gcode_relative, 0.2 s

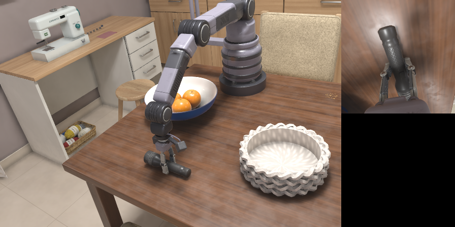R 600 27 19, 0 0 -100, 100 0 0, 28. Camera 1157 557 678, -64 -56 -52, -58 80 -15

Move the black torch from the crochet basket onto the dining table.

G91 G1 X0.0 Y0.0 Z0.5 A0.0 B0.0 C0.0 S68.5
